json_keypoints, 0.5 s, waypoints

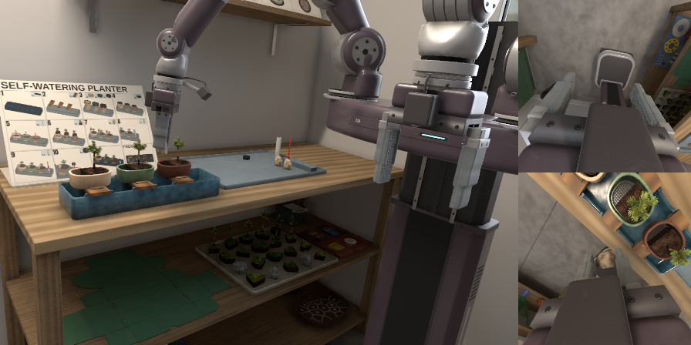R 428 -439 177, 11 2 -99, -59 -80 -8, 35. L 379 167 251, 0 0 -100, 0 -100 0, 94. Base. Camera 850 383 380, -65 -71 -27, -76 65 10
{"right": {"points": [414.2, -441.0, 296.3, 444.3, -416.9, 179.3, 411.6, -461.0, 174.8]}, "left": {"points": [378.7, 166.7, 371.2, 378.7, 109.9, 251.1, 378.7, 223.9, 251.3]}, "base": [0.0, 0.0, 0.000]}

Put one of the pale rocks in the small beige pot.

{"right": {"points": [543.7, -409.0, 304.7, 569.2, -380.1, 188.0, 565.2, -433.2, 186.2]}, "left": {"points": [378.1, 166.6, 371.4, 378.1, 109.7, 251.4, 378.1, 223.7, 251.4]}, "base": [0.0, 0.5, 0.000]}
